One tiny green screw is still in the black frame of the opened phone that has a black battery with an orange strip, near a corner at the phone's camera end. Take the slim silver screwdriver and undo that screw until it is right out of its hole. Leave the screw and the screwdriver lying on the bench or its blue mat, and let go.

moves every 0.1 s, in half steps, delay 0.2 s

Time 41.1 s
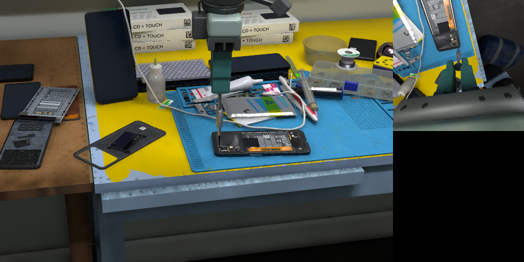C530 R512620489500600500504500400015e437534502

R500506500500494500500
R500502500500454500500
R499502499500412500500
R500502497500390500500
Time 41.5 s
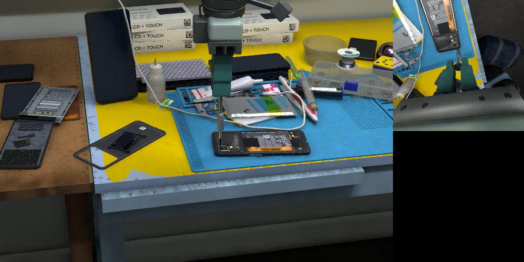C530 R513621489500600500510500400015e437535502

R500502497500388500500
R501502499500388500500
R503502497501388501500
R504502499501388501500
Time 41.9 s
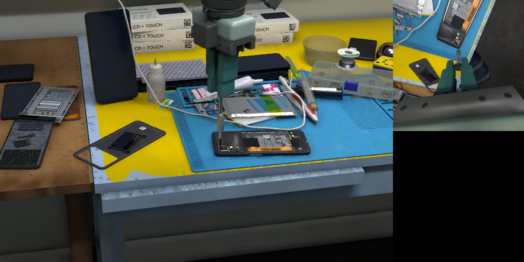C530 R513621488500600499578499438015e437532498

R501502499500388500500
R501502499501386499500
R503502500500388500500
R503502500500390500500
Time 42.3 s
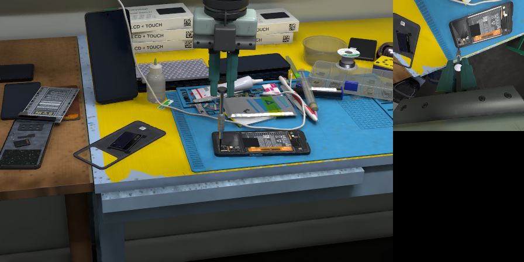C530 R513621488500600499600500506015e438532494

R503502503500390500500
R501502501500388500500
R501502504500386500500e503500486
R500502503500386500500e503502486
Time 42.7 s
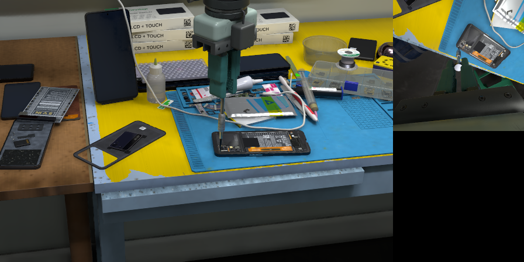C530 R514621488500600499563500578015e438531490

R501502501501386501500e503502483
R501502501501388501500
R500502503500388500500
R499502504500386500500
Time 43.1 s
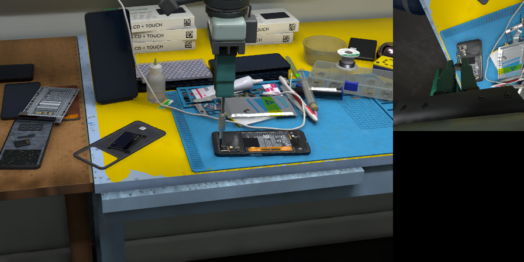C530 R514621489500600500473500596015e439531485

R497502503500390500500
R497502503500386500500
R499502501501386501500
R497502500501388501500
